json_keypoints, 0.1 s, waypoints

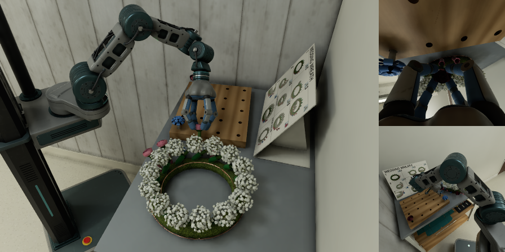R 426 -416 96, -38 -56 -74, 4 -81 59, 30, tips 0 -24 157, 25 0 157, 0 26 157, -26 0 157. Base. Camera -19 -1117 796, 38 66 -65, 86 -51 -2
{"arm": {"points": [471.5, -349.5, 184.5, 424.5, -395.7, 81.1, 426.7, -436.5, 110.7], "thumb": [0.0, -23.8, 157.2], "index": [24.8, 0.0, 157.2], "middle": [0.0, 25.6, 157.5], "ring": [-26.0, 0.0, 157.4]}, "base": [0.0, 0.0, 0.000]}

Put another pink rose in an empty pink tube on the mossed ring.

{"arm": {"points": [464.8, -358.4, 172.6, 418.9, -410.0, 72.8, 420.4, -439.1, 93.7], "thumb": [0.0, -8.6, 150.5], "index": [4.1, 0.0, 147.0], "middle": [0.0, 2.1, 146.0], "ring": [-3.2, 0.0, 146.1]}}
